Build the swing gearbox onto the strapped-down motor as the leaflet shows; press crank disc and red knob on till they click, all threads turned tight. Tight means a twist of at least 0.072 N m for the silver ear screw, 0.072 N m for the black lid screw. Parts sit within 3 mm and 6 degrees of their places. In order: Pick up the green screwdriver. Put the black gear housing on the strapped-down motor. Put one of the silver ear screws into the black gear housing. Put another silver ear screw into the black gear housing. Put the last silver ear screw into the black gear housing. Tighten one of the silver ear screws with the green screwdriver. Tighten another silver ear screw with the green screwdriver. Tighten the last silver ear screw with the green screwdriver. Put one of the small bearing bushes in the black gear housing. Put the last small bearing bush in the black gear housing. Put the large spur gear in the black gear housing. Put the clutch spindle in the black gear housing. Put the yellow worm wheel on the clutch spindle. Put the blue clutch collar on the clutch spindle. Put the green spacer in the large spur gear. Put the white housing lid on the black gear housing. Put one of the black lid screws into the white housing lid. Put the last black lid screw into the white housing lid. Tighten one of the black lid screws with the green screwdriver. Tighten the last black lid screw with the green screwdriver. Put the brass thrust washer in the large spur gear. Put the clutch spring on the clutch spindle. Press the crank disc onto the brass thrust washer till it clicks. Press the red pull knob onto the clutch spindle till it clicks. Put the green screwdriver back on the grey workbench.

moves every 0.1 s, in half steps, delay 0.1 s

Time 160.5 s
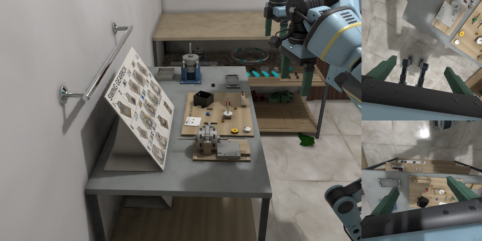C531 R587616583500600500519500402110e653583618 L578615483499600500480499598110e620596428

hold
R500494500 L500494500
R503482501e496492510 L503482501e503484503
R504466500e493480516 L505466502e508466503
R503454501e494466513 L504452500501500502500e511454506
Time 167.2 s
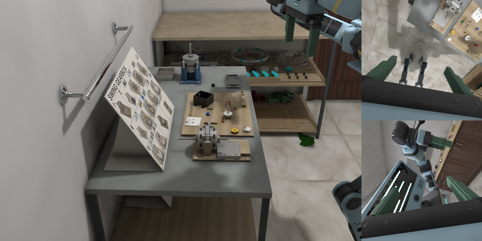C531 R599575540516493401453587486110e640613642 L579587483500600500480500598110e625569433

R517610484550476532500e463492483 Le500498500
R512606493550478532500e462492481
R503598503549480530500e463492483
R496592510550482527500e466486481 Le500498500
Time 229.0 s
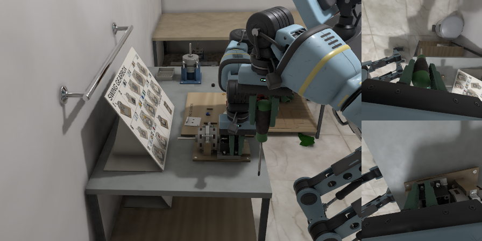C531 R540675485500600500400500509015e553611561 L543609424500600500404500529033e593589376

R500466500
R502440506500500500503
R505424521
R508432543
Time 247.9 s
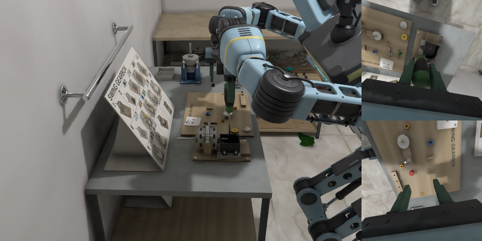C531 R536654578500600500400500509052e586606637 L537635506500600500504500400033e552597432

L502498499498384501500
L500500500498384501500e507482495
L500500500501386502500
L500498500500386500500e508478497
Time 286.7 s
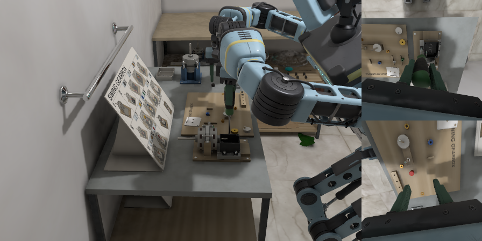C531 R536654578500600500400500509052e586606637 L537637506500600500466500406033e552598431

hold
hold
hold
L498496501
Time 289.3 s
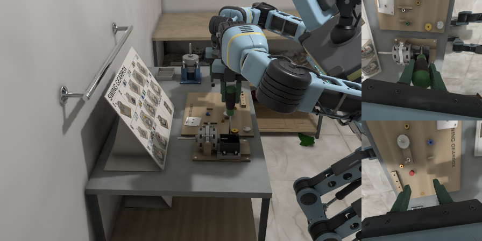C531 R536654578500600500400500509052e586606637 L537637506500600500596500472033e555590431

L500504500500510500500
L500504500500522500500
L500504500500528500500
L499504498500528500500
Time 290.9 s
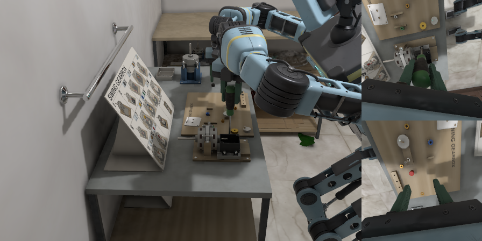C531 R536654578500600500400500509052e586607637 L537637506500600500586500450033e554592431

hold
hold
L498504501500514500500
L498504501500526500500
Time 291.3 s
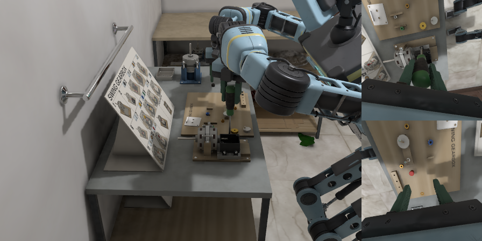C531 R536654578500600500400500509052e586607637 L537637506500600500586500449033e554592431

L500504500500520500500
L500504500500510500500
hold
hold
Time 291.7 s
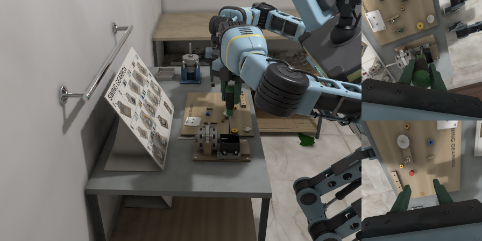C531 R536654578500600500400500509052e586607637 L537637506500600500579500439033e554592431

hold
hold
L499504498500518500500
L499504498500532500500
L500504500500524500500
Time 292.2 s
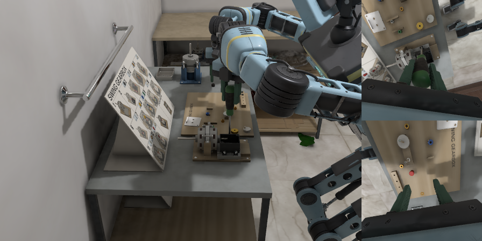C531 R536654578500600500400500509052e586607637 L537637506500600500576500435033e554593431

hold
L500504500500504500500
hold
hold
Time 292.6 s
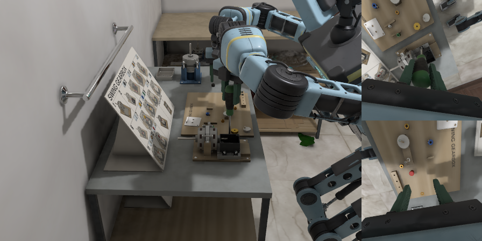C531 R536654578500600500400500509052e586607637 L537637506500600500569500428033e554594431

hold
hold
hold
hold
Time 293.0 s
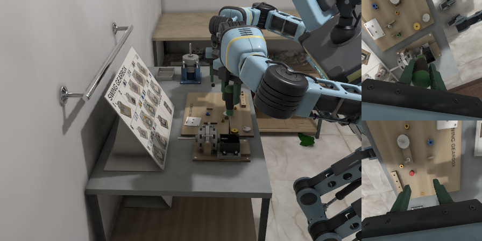C531 R536654578500600500400500509052e586607637 L537637506500600500569500427033e554594431

L498492501
L498482501500494500500
L500470500498456501500e508472504
L502464499498416501500e513460501
L502470489498396501500e515464490
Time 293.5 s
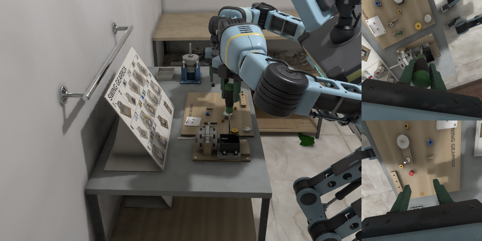C531 R536654578500600500400500509052e586607637 L537634506500600500578500437033e554591431

L502472479500392500500e516468481
L505472472500392500500e520464476
L505474469498392501500
L506482467498392501500
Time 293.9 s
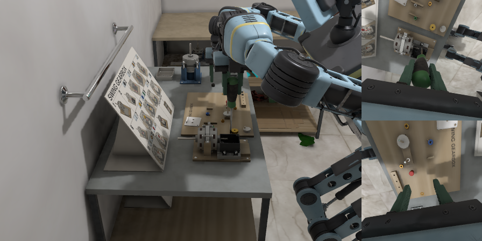C531 R536654578500600500400500509052e586607637 L538629503500600501600500501033e558584428

L507494461498392501500e522476465
L507500458499392498500e525474463
L507502461500394500500e525476466
L505506469500392500500e522480472
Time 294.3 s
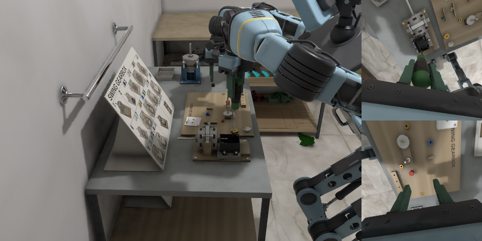C531 R536654578500600500400500509052e586606637 L539626494500600500561500579033e563578421

L503512481498392501500e519480485
L502516486497392500500e516480491
L501518487500392500500e517480493
L501518492500392500500e516478499
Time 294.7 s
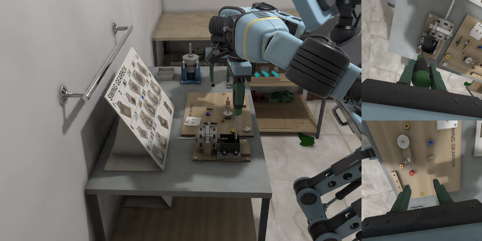C531 R536654578500600500400500509052e586606637 L540629489500600499486501599033e567573417

L500516497498394501500e513478505
L500516500498394501500e507488503
L500516500498402501500e500500500
L499510498500436500500
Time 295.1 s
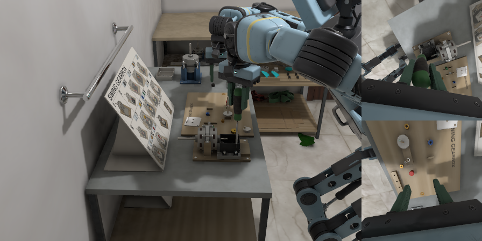C531 R536654578500600500400500509052e586607637 L540633488500600500419500558033e569570417

L500504500500476500500
hold
hold
L500498500500500500500
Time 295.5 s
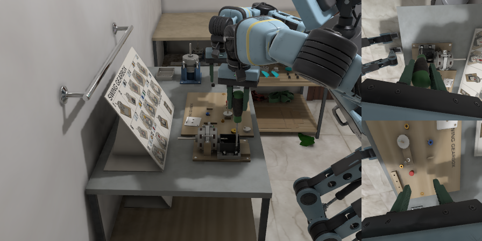C531 R536654578500600500400500509052e586607637 L540634488500600500406500533033e569570417

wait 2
L500500500
hold
L500502500
L500504500e495508496
L500508500501498502500e491516494
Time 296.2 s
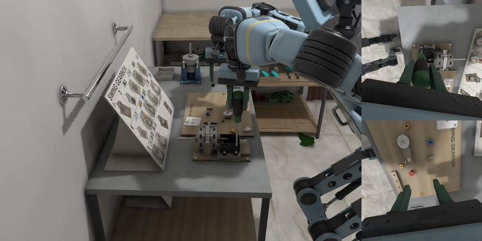C531 R536654578500600500400500509052e586607637 L540634488500600500406500533033e569570417

L500514500e490520492
L499514498e490518497
hold
L500504500
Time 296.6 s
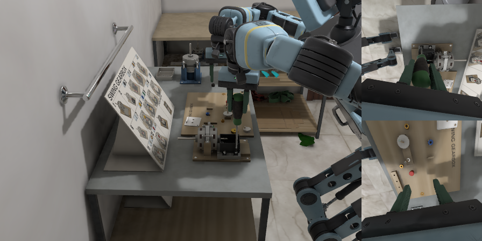C531 R536654578500600500400500509052e586607637 L540636488500600500405500532033e567573416

hold
hold
hold
hold
L500504500500548500500e487524495
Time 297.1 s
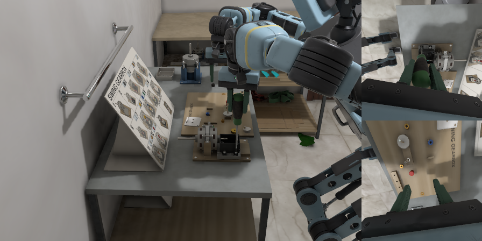C531 R536654578500600500400500509052e586607637 L540636488500600500405500532033e567574416

L502504499500596500500
L500504497500616500500
L502502499500616500500e488528494
L500502497500616500500
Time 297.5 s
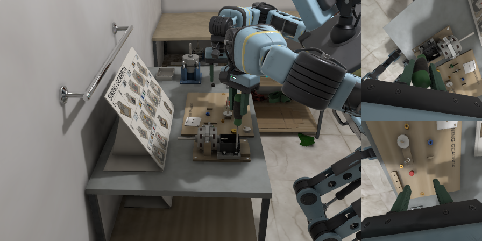C531 R536654578500600500400500509052e586606637 L540636488500600500446500584033e564580414

L500502497500616500500e490524497
L500502497499616498500
L499504498499614498500e490524497
L498504497499614498500
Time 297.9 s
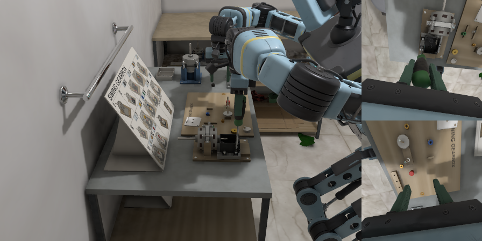C531 R536654578500600500400500509052e586607637 L541636488499600500530500596033e562585413

L498504497500616500500e492522499
L498504497500618500500
L498504497500616500500
L499504498498614501500e492520503
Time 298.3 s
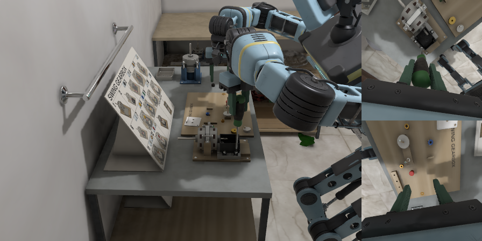C531 R536654578500600500400500509052e586606637 L540636487500600501592500539033e560590412

L499504498498614501500
L497504500497614500500e492520503
L496504498499614498500
L497504500500616500500e493518505
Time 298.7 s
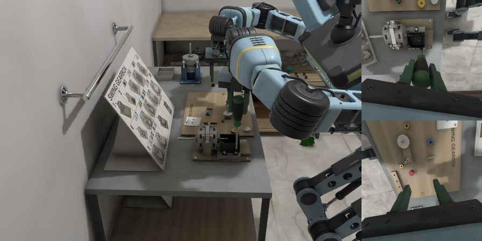C531 R536654578500600500400500509052e586606637 L540636487500600501594500466033e559595413

L497504500498618501500
L498504501498616501500e495512506
L497504500498616501500
L498504501498616501500
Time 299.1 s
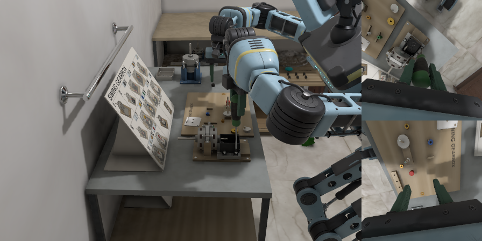C531 R536654578500600500400500509052e586606637 L540636487500600501524501403033e557599413

L498504501498608501500e495514506
L497504500498566501500
L499504498498524501500
hold
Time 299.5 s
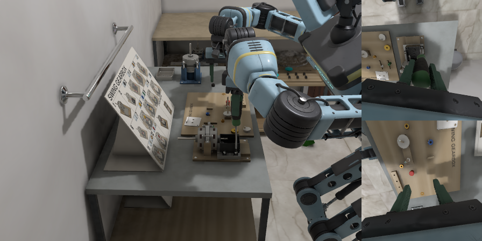C531 R536654578500600500400500509052e586607637 L540636488500600500463501407033e556602414

L499504498498500501500
hold
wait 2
L499496498e503486500
L499490498498490501500e506474498
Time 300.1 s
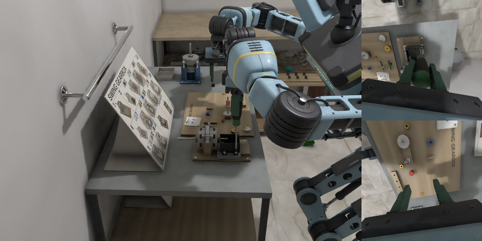C531 R536654578500600500400500509052e586607637 L540636488500600501462501408033e556602414

L499488498498450501500e509464499
L500494500498408501500e511464495
L502498499500388500500
L502498499500386500500
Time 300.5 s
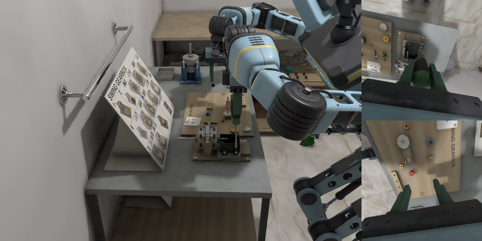C531 R536654578500600500400500509052e586606637 L540635487500600500497500400033e558596414

L502498499498386501500e508480494
L502500499498384501500
L502500499498384501500e509476499
L500500500500386500500
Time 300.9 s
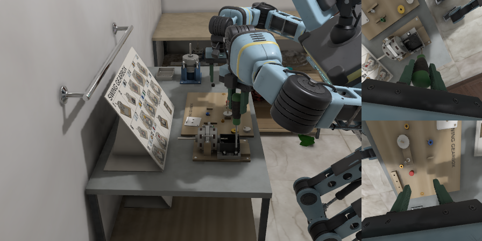C531 R536654578500600500400500509052e586606637 L540635487500600500574500433033e559592413

L501498502500390500500
L503500500498394501500
L503500500498392501500
L501498502500388500500
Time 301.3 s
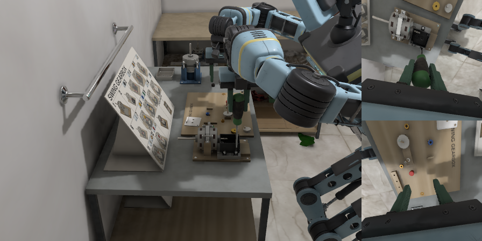C531 R536654578500600500400500509052e586606637 L540635487500600500600500499033e561588413

L501498502500386500500e510476500
L501500502498384501500
L501500502498384501500e511474502
L501500502500386500500
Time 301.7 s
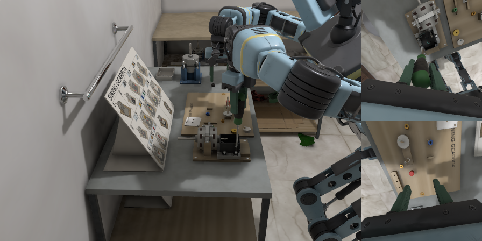C531 R536654578500600500400500509052e586606637 L540635487500600500567500574033e563583413

L500498500501384502500e514472502
L498498501500384503500
L498498501498386501500e514468510
L500500503500384500500
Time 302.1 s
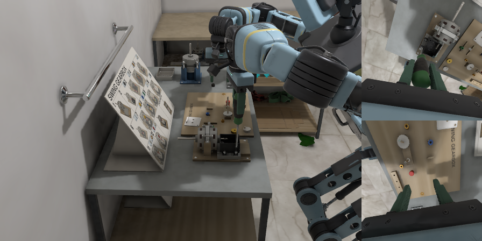C531 R536654578500600500400500509052e586607637 L540635488499600500476500597033e565578414

L498500501500384500500e516468509
L500500500500388500500
L500498500500424500500
L500500500500468500500
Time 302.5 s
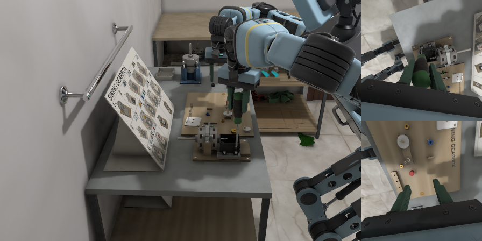C531 R536654578500600500400500509052e586606637 L540635488500600500416500554033e568571416

hold
hold
L500498500
hold
hold
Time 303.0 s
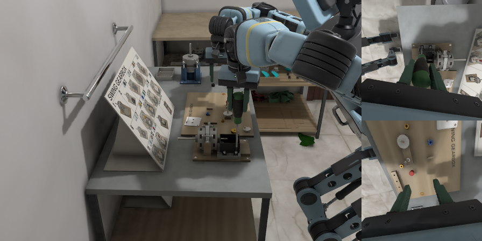C531 R536654578500600500400500509052e586606637 L540635488500600500405500533033e569570417

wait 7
L500508500498500501500
L500514500
Le494510499
L500504500
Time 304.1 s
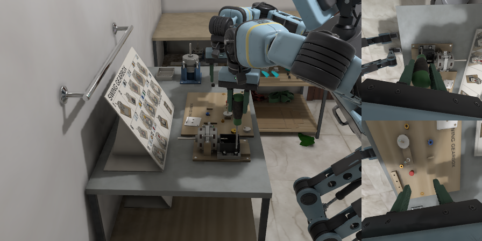C531 R536654578500600500400500509052e586606637 L540636488500600500405500533033e568571417

hold
hold
hold
hold
L502504499500550500500e475550486
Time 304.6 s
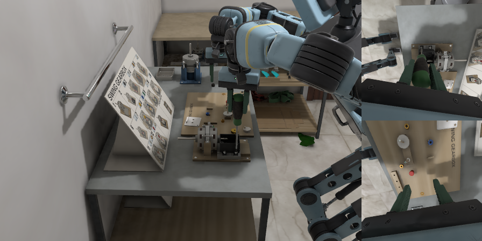C531 R536654578500600500400500509052e586606637 L540636488500600500405500533033e568572417

L502504499500598500500e466572480
L498502497500612497500
L498504497500614497500
L500504497500616500500e489526495
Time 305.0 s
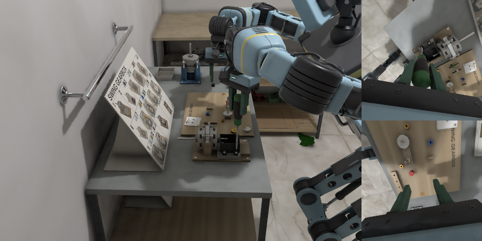C531 R536654578500600500400500509052e586607637 L540636488500600500437500578033e563582414

L500504497500616500500
L500504497499618498500
L499504498499616498500e491522501
L499504498499612498500e497508500
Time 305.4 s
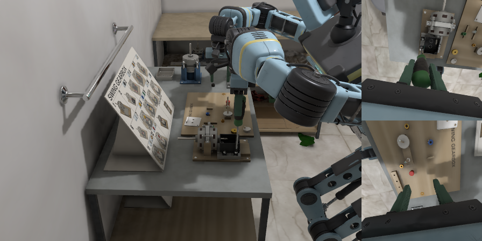C531 R536654578500600500400500509052e586606637 L540636488499600500519500598033e561588413

L499504496499608498500
L499504496500610500500e496514498
L498504497499616498500
L499504498497616500500
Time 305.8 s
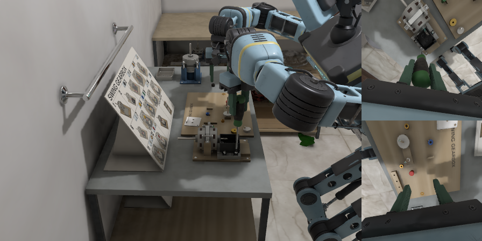C531 R536654578500600500400500509052e586606637 L540636487500600501590500543033e560591412

L499504498498616501500e492520503
L498504497498616501500
L496504498499618498500e493518505
L497504500497618500500
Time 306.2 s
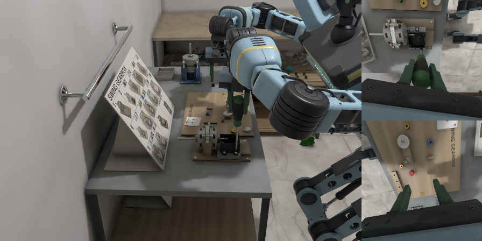C531 R536654578500600500400500509052e586606637 L540637487500600501591500459033e558595413

L497504500498616501500e493518505
L497504500498616501500
L497504500498618501500e495514506
L497504500498616501500
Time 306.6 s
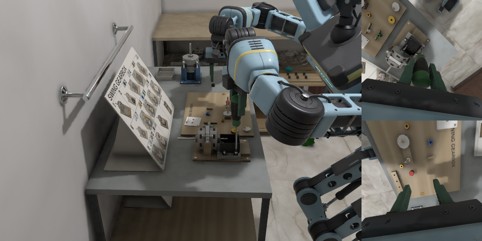C531 R536654578500600500400500509052e586606637 L540637488500600500529500404033e557600414

L497504500500614500500e495516503
L497504500498578501500
L499504498498532501500
hold
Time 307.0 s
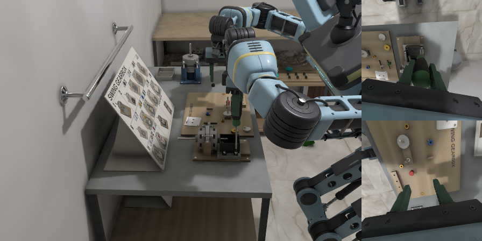C531 R536654578500600500400500509052e586606637 L540637488500600500465500406033e556602415

L499504498
hold
hold
L499496498e503486500
L499490498498492501500e508468497
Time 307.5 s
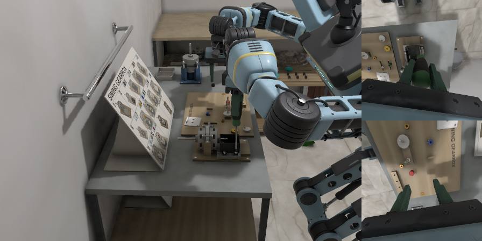C531 R536654578500600500400500509052e586607637 L540637488500600500462500407033e556603415

L499490498498452501500e511460495
L500494500500408503500
L500498500500388503500
L502498499500386500500e506482498
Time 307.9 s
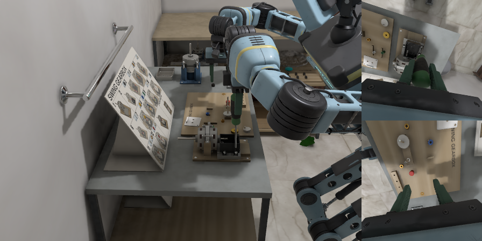C531 R536654578500600500400500509052e586606637 L540635488499600500507500400033e558596414

L502500499500384500500
L500498500498386501500e508478497
L502500499498386501500
L502498499500384500500e510474498
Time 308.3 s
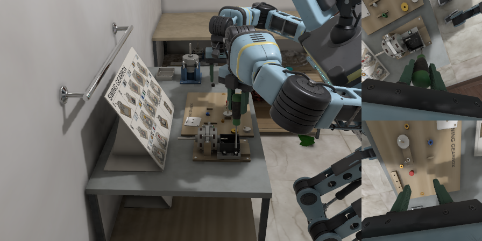C531 R536654578500600500400500509052e586606637 L540635487500600499580500440033e559592413

L502500499501390502500
L501498502500392503500
L501498502498390501500
L501500502500388500500
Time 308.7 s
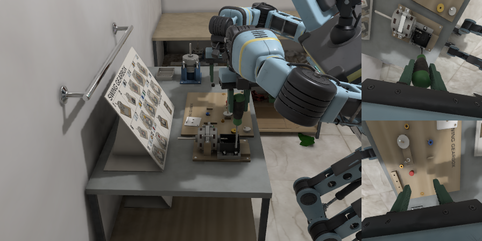C531 R536654578500600500400500509052e586607637 L540635487499600499598501519033e561588413

L501500502500384500500
L503500500500384500500e510476500
L501500502501386502500
L500498500500386503500
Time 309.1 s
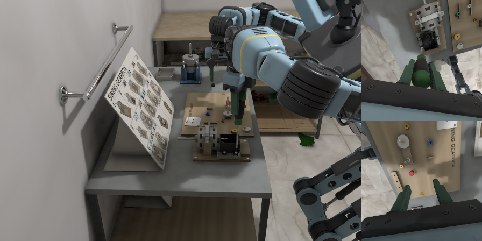C531 R536654578500600500400500509052e586607637 L540635488500600500550500586033e562584413

L500498500498384501500e512472506
L500498503500382500500
L500498503500382500500e515468507
L500500500501384502500
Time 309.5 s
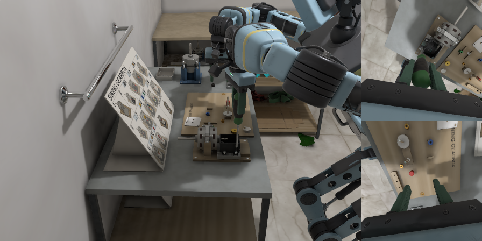C531 R536654578500600500400500509052e586607637 L540635488500600500466500594033e565579414

L500500500500386503500e516468509
L500500500498386501500
L498498501500422500500
L498500501500468500500
